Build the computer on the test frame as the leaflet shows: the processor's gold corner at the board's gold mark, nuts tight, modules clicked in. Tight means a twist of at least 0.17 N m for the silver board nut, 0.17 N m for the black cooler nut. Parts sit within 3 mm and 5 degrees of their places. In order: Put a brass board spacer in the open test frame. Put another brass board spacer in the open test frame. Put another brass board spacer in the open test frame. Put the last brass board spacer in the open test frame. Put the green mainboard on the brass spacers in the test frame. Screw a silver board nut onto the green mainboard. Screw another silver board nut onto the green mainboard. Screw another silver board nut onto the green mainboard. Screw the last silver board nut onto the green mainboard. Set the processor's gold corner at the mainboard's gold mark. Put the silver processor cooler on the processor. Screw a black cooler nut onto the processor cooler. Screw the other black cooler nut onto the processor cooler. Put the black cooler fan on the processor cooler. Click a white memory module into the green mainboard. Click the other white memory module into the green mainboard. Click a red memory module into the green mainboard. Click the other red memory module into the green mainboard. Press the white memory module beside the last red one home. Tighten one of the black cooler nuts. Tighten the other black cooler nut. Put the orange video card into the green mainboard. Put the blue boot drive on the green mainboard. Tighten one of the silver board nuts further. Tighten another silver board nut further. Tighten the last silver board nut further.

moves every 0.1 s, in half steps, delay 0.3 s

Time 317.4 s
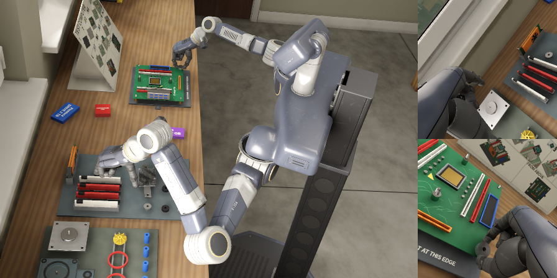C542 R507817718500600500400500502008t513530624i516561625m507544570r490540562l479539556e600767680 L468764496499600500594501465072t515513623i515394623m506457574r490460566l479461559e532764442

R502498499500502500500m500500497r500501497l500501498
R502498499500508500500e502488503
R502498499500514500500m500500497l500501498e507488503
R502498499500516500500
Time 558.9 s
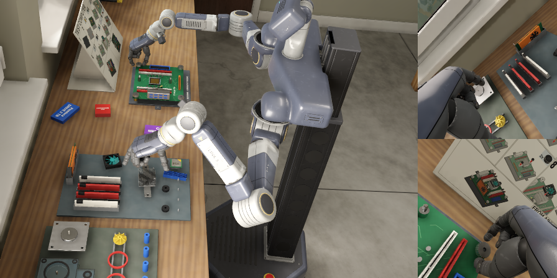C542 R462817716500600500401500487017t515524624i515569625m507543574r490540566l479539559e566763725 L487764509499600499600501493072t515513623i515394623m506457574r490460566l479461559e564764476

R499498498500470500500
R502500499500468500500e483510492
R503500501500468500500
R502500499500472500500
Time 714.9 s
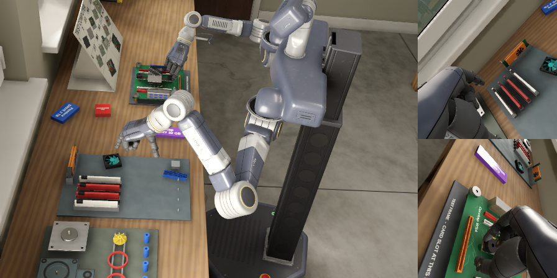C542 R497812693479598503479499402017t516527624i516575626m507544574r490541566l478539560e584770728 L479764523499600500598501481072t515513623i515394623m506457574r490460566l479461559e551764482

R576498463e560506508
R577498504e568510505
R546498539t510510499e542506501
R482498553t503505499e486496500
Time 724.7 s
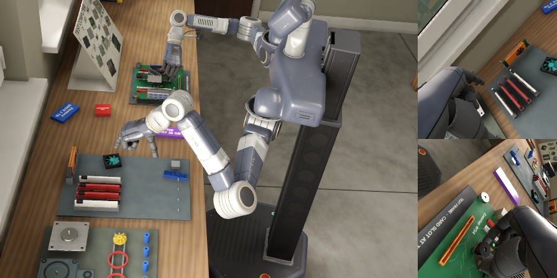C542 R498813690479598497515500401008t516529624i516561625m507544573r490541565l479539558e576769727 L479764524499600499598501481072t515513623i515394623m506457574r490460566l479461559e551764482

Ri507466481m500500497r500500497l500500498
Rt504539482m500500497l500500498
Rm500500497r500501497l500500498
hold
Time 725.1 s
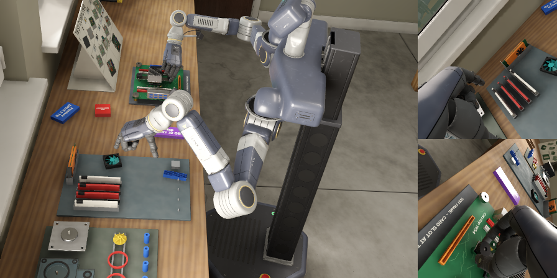C542 R498813690479598497515500401007t516530624i516561625m507544568r490541560l479540555e576769727 L479764524499600499598501481072t515513623i515394623m506457574r490460566l479461559e551764482

R503498501500502500500t504539481m500500497r500501497l500501498
R502498499500508500500
R503498498500512500500e512496504
R503498498500514500500m500501498r500501499l500501499
R502498499500516500500
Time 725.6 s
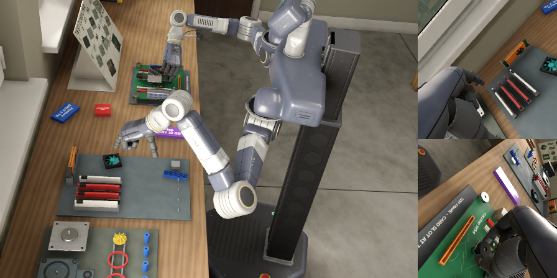C542 R498813690479598497513500401007t516530624i516561625m507544565r490541557l479540552e576769727 L479764524499600499598501481072t515513623i515394623m506457574r490460566l479461559e551764482

R502498499500516500500
R501498497498514501500
hold
R502498499501502502500t509539482i507467482r499501499
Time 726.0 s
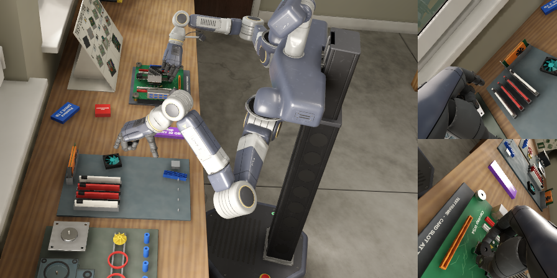C542 R498813690480598499502500400008t513530624i516560625m507545563r490542556l478541551e580769727 L479764524499600500598501481072t515513623i515394623m506457574r490460566l479461559e551764482

hold
hold
hold
hold
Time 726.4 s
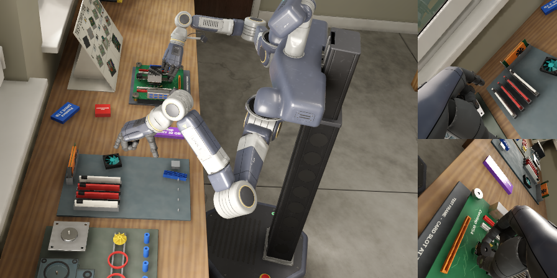C542 R498813690479598500497500400008t513530624i516560625m507545563r490543556l478541551e581769728 L479764524499600499598501481072t515513623i515394623m506457574r490460566l479461559e551764482

hold
R500498500500502500500
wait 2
R502498499500506500500t510539481
R502498499500514500500
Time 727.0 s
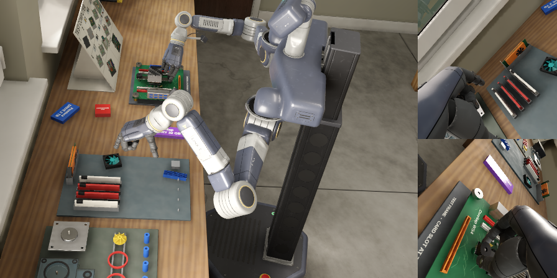C542 R498813690479598500497500400008t513530624i516560625m507545563r489543556l478541551e581769728 L479764524499600499598501481072t515513623i515394623m506457574r490460566l479461559e551764482

R502498499500516500500
R502498499500516500500
R501498497500518500500e512494504
R499498498500516500500
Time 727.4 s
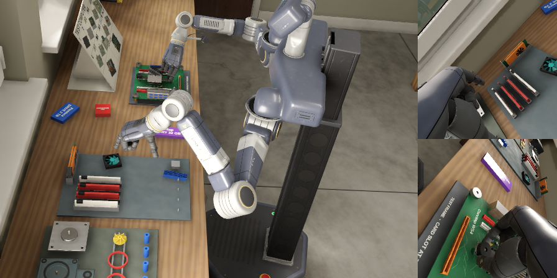C542 R498813690479598502490500400008t513530624i516560625m507545563r489543556l478541551e583770728 L479764524499600499598501481072t515513623i515394623m506457574r490460566l479461559e551764482

R500496500501510502500t513540481i507468483
hold
hold
hold
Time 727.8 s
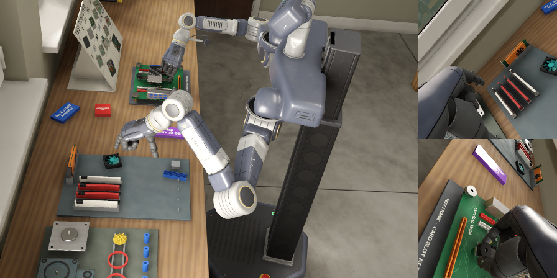C542 R498813690480598504480500402008t511530624i516560625m507545563r489543556l478541551e585769728 L479764524499600500598501481072t515513623i515394623m506457574r490460566l479461559e551764482

hold
Rt515540480
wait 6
Rt516540480i507469484
hold
hold
R502498499
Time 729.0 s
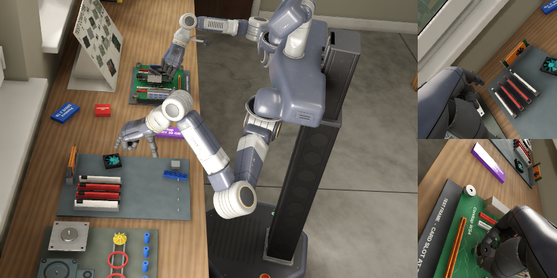C542 R498813690479598504479500402008t512529624i516560625m507545563r489543556l478541551e585769728 L479764524499600499598501481072t515513623i515394623m506457574r490460566l479461559e551764482

hold
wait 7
R502498499500508500500t516541479
R502498499500516500500
R502498499500518500500
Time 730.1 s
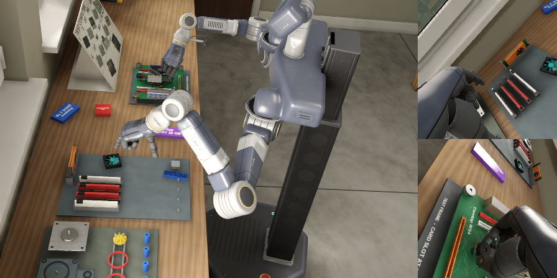C542 R498813690479598504479500402008t513529624i516560625m507545563r489543556l478541551e585769728 L479764524499600499598501481072t515513623i515394623m506457574r490460566l479461559e551764482

R502498499498518501500
R502498499498518501500
R502498499500516500500
R502498499500512500500
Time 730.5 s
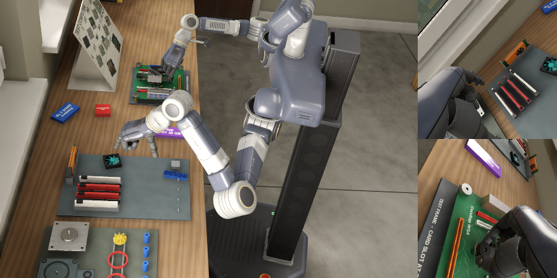C542 R498813690480598506469500405008t514529624i516560625m507545563r489543556l478541551e587770729 L479764524499600499598501481072t515513623i515394623m506457574r490460566l479461559e551764482

R502498499500506500500
hold
hold
hold
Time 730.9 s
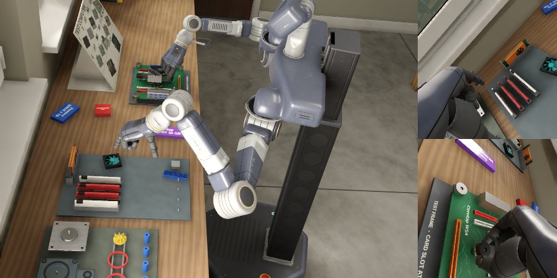C542 R498813690480598508462500408008t514529624i516560625m507545563r489543556l478541551e589770729 L479764524499600499598501481072t515513623i515394623m506457574r490460566l479461559e551764482

Rt516541479i507470485
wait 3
R503498498500510500500
R503498498500516500500e508492502
R502498499500518500500
R502498499500518500500
R501498497500518500500
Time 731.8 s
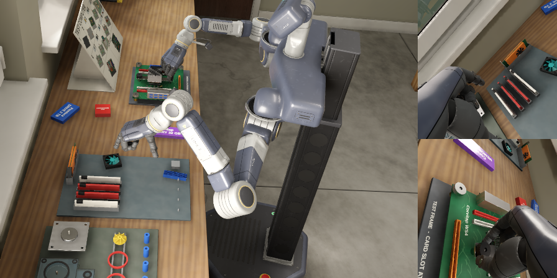C542 R498813690481598509457500409008t514529624i516560625m507545563r489543556l478541551e590769729 L479764524499600499598500481072t515513623i515394623m506457574r490460566l479461559e551764482

R501498497500518500500
R502498499
hold
hold
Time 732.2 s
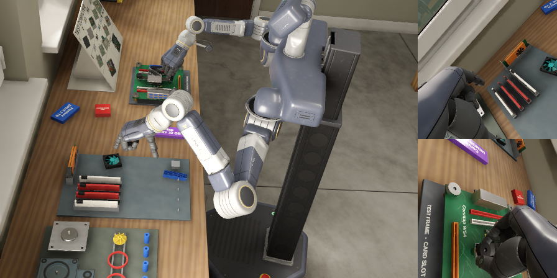C542 R498813690482598511447500415009t513529624i516560625m507545563r489543556l478541551e591768729 L479764524499600499598501481072t515513623i515394623m506457574r490460566l479461559e551764482

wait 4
Rt512527490i503481492
Rt502505499i500497499
Rt500499500i500501500
R502498499501504502500t501498500i500502500
Rt502497500i500504500
Rt502494499i500506500m500500502r500499501l500499501
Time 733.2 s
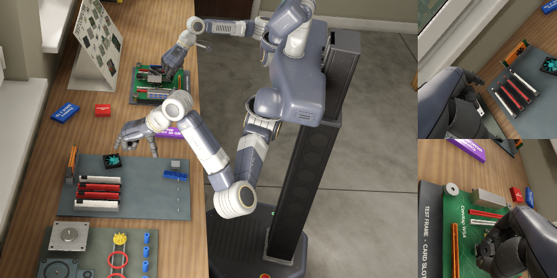C542 R498813689483598511446500416011t511527625i516561625m507545563r489543556l478541551e592768729 L479764524499600499598501481072t515513623i515394623m506457574r490460566l479461559e551764482

Rt502496499i499508500r500499502l501498503
Rt502499500i500504501m500498507r500498506l501498505
Rt501502500m499498508r500499504
Rm499499508r500499506
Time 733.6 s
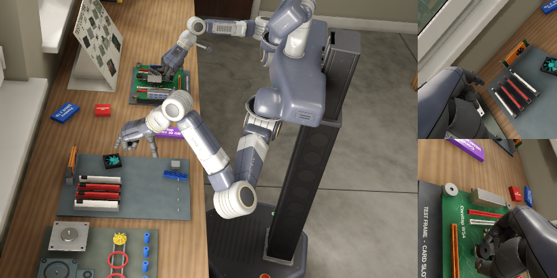C542 R498813689482598511445500416019t514522624i515567625m507545564r490542557l478540552e592768729 L479764524499600500598501481072t515513623i515394623m506457574r490460566l479461559e551764482

Rr500499505l500500502
Ri499500499
Rm500500502l500500502
Rm500500501
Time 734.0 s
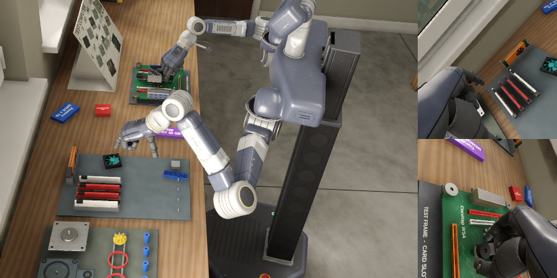C542 R498813689482598511445500416017t515524624i516569626m506543573r490540564l478539556e592768729 L479764524499600500598501481072t515513623i515394623m506457574r490460566l479461559e551764482

Rr500500501l501500502
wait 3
R501470497499502498500t500497500i500504500e493478504
R497444488499506498500t500488500i500513500e486462507
R484448455499510498500t500484500i500517500e465460505
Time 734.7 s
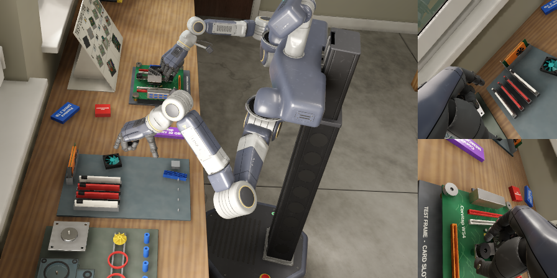C542 R498813689482598512445500416017t515524624i515569625m506543574r490540566l479539559e592768729 L479764524499600500598501481072t515513623i515394623m506457574r490460566l479461559e551764482

R475468423496512498500e444468499
R468484409496514498500e431474493
R465496405496514498500e422476487
R466500402496514498500e415474480
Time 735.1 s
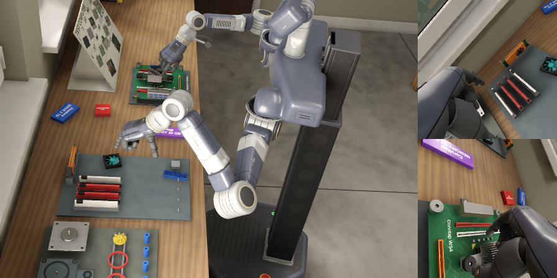C542 R494803680485598511440499420039t515510624i515585625m506543574r490540566l479539559e585760730 L479764524499600499598501481072t515513623i515394623m506457574r490460566l479461559e551763482

R469498403496514498500e416478475
R469498403496516498500e412482465
R467498404494516499500e412480458
R467498404494514499500
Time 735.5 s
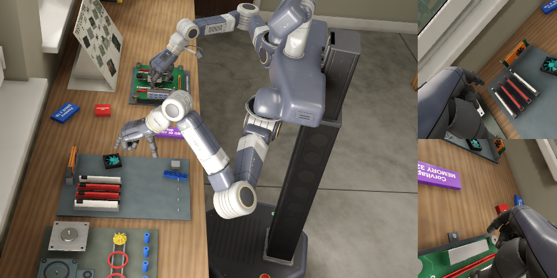C542 R486802658488599510431499427042t515507624i515586625m506543574r490540566l479539559e566754726 L479764524499600500598500481072t515513623i515394623m506457574r490460566l479461559e551763482

R465498405496514498500
R467500404496516498500e418494435
R468498406496516498500e423494429
R468498406496514498500e431494421
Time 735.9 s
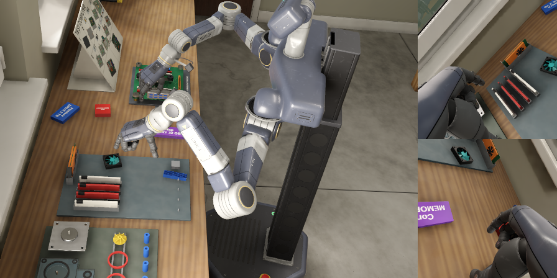C542 R478802636491599508424499436043t515507624i515586625m506543574r490540566l479539559e547751714 L479764524499600500598501481072t515513623i515394623m506457574r490460566l479461559e551764482

R468500406494514499500e437496417
R468498406494514499500e445496414
R467496407496514498500
R468498406496514498500
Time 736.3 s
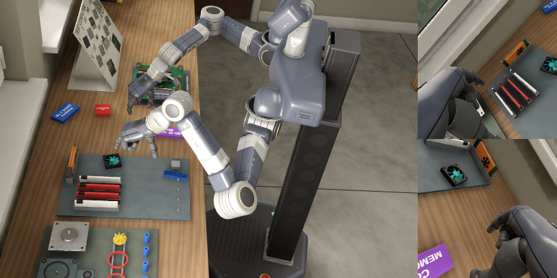C542 R471802615494600506417499445043t515507624i515586625m506543574r490540566l479539559e531750697 L479764523499600500598500481072t515513623i515394623m506457574r490460566l479461559e551764482

R467498404496516498500
R465498405494516499500e473500395
R467502407494514499500e482498394
R470512412497514499500
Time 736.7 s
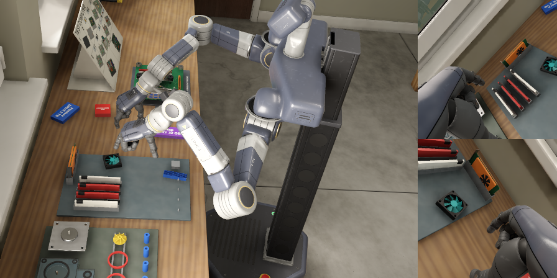C542 R463802593498600504411500455043t515507624i515586625m506543574r490540566l479539559e521750675 L479764523499600500598501481072t515513623i515394623m506457574r490460566l479461559e551763482

R474526421497512499500
R483540449497510499500
R494548480497508499500
R499532498
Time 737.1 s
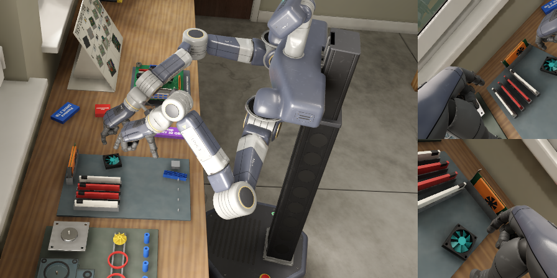C542 R456805573500600501407500465043t515507624i515586625m506543574r490540566l479539559e519752651 L479764523499600500598501481072t515513623i515394623m506457574r490460566l479461559e551763482

hold
R501498502
hold
hold
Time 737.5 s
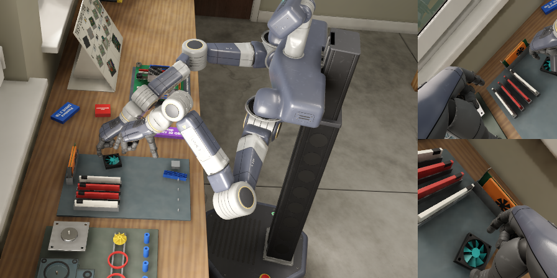C542 R454812570500600500405500468043t515507624i515586625m506543574r490540566l479539559e519756647 L479764524499600500598500481072t515513623i515394623m506457574r490460566l479461559e551763482

hold
hold
hold
hold
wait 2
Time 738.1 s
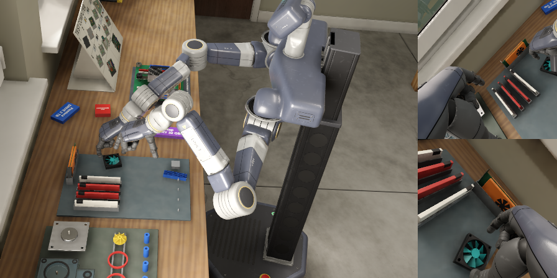C542 R454812570500600500405500468043t515507624i515586625m506543574r490540566l479539559e519756647 L479764523499600500598501481072t515513623i515394623m506457574r490460566l479461559e551763482

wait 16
R502510503
R501522504
R499528503
R501528502e502510492
R503526501e502508492
R503520501
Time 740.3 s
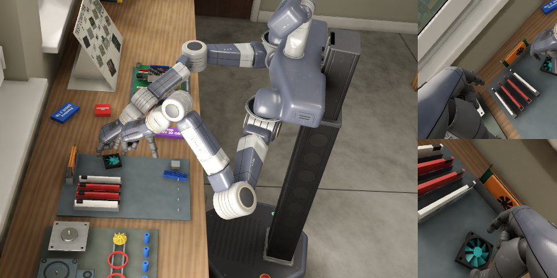C542 R454817570500600500405500468043t515507624i515586625m506543574r490540566l479539559e519758647 L479764523499600500598501481072t515513623i515394623m506457574r490460566l479461559e551763482

R504510502
hold
hold
R501498502
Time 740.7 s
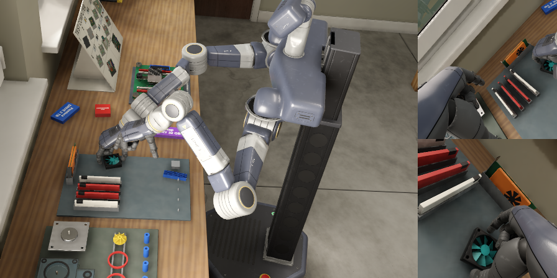C542 R454821570500600500405500468043t515507624i515586625m506543574r490540566l479539559e520760646 L479764523499600500598501481072t515513623i515394623m506457574r490460566l479461559e551763482

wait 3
Rt500506500i500493500
hold
Rt500506500
Rt500504500i500495500
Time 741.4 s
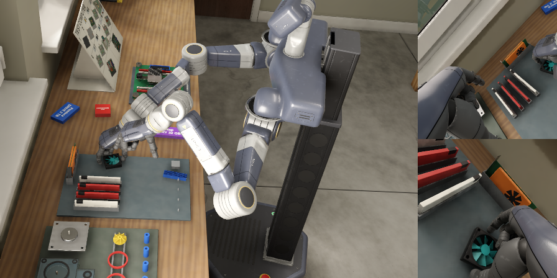C542 R454821570500600500405500468041t515508624i515585625m506543574r490540566l479539559e520760646 L479764523499600500598501481072t515513623i515394623m506457574r490460566l479461559e551763482

Rt500502500i500496500
Rt501507500i501492500m500500498r500500498l500500499
Rt501512499i501488499m500500497r500500497l501500497
Rt501513499i501488499m500500497
Rt501515498i501487498m500500497r500500497
Ri502486498m500500497r500500497l501500498
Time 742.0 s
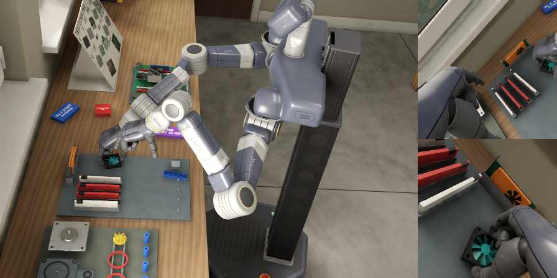C542 R454821570500600500405500468034t515512624i515579625m506543572r490540565l479539558e520760646 L479764523499600500598501481072t515513623i515394623m506457574r490460566l479461559e551763482

Rm500500497l500500498
Rm500500497r500500497l500500498
Rt501513499i501486498m500500497r500500497l500500498
hold
Rm500500497r500501497l500501498
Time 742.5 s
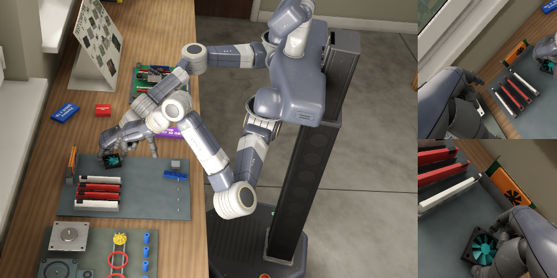C542 R454821570500600500405500468033t515513624i516579625m506543568r490540561l479539555e520760646 L479764523499600500598501481072t515513623i515394623m506457574r490460566l479461559e551763482

R504498502
hold
R502498503m500501499r500501499l500501499
hold
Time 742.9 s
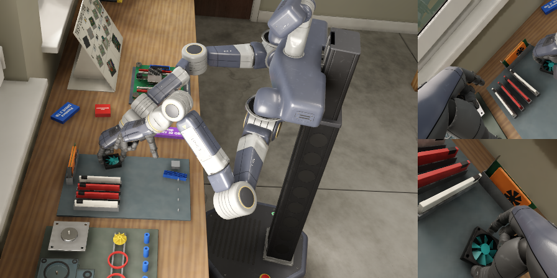C542 R454821570500600500405500468033t515513624i515579625m506543565r490540558l479540553e520760646 L479764523499600500598501481072t515513623i515394623m506457574r490460566l479461559e551763482

hold
Rt501514498m500501499r500501499l500501499
hold
hold
Rr499501499
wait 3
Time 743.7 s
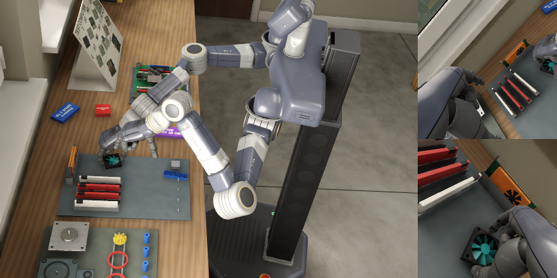C542 R454821570500600500405500468034t515513624i515579625m506545563r489543556l478542551e520760646 L479764523499600500598501481072t515513623i515394623m506457574r490460566l479461559e551763482

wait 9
R502468503
R506434508498502501500
R508414523498504501500e494456531
R511412541500506500500e495452539
R515422562502506499500e499458556
R522436579500506500500e502466575
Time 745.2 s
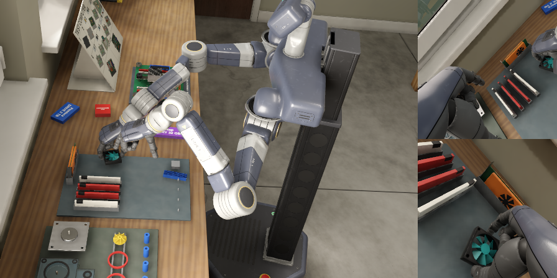C542 R455812571500600499405500469034t515513624i515579625m506545563r489543556l478542551e519754650 L479764523499600500598501481072t515513623i515394623m506457574r490460566l479461559e551764482

R523454593500506500500e510478590
R523466600500506500500e516480593
R525482601501506497500e523490593
R525490601501506497500e528492585
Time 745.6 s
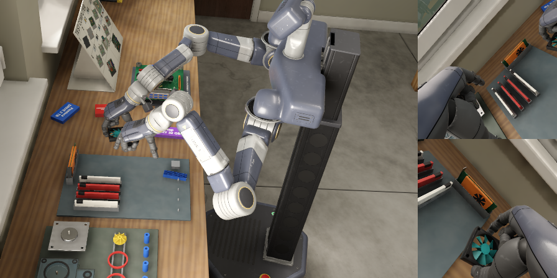C542 R458796586499600500404499473034t515513624i515579625m506545563r489543556l478542551e520746667 L479764523499600500598501481072t515513623i515394623m506457574r490460566l479461559e551763482

R526496603500506500500e535494585
R526498603500506500500
R526498603500506500500
R526500603502506499500e551500576
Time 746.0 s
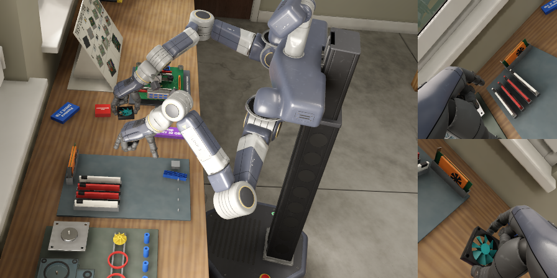C542 R463793608500600500402500478034t515513624i515579625m506545563r489543556l478542551e526744688 L479765523499600500598501481072t515513623i515394623m506457574r490460566l479461559e551764482

R525498601502506499500e554502570
R525498601499506498500e560506568
R526500603499506498500e568504565
R524500604500506500500e571506559
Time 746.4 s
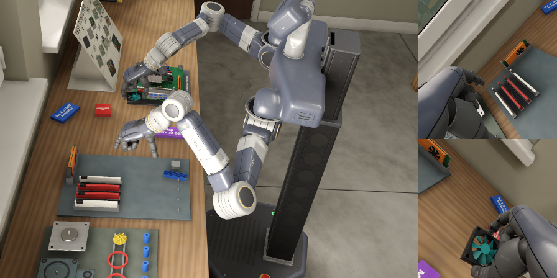C542 R468793631499600500402499483034t515513624i515579625m506545563r489543556l478542551e538744706 L479764524499600500598501481072t515513623i515394623m506457574r490460566l479461559e551764482

R525500601500506500500e571510551
R525498601500506500500e571510544
R526500603502506499500e572508539
R525500601502506499500e570508533
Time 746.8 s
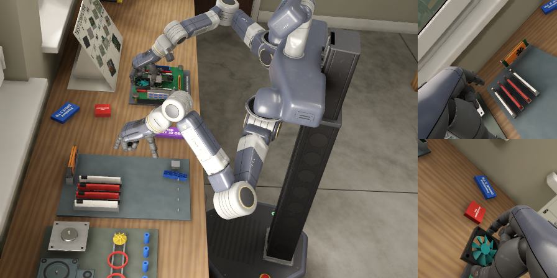C542 R473793654499600500401499487034t515513624i515579625m506545563r489543556l478542551e554746719 L479764524499600500598501481072t515513623i515394623m506457574r490460566l479461559e551764482

R523498600500506500500e566514526
R522502594500506500500e559518520
R517520565e542518513
R511532534500502500500
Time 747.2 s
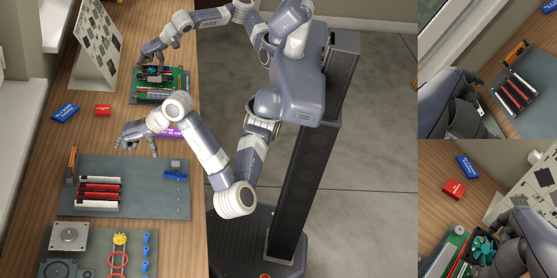C542 R479793677500600500400500492034t515513624i515579625m506545563r489543556l478542551e570748727 L479764524499600500598501481072t515513623i515394623m506457574r490460566l479461559e551764482

R504522514500502500500
hold
hold
hold
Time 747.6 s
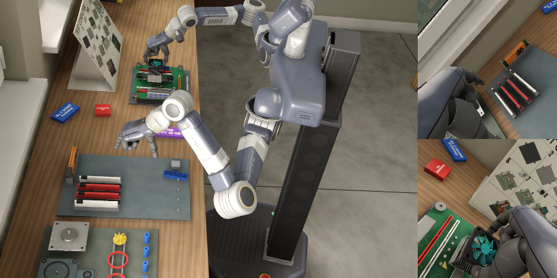C542 R482797689500600500400500495034t515513624i515579625m506545563r489543556l478542551e577752729 L479764524499600499598501481072t515513623i515394623m506457574r490460566l479461559e551764482

hold
hold
R500500500
hold
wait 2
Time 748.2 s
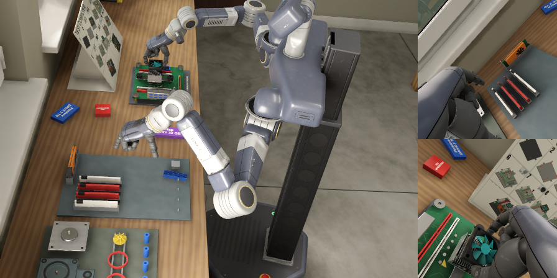C542 R481798690500600500400500495034t515513624i515579625m506545563r489543556l478542551e577752729 L479764524499600500598501481072t515513623i515394623m506457574r490460566l479461559e551764482

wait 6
Rt500514499r500501500
hold
hold
hold
hold
hold
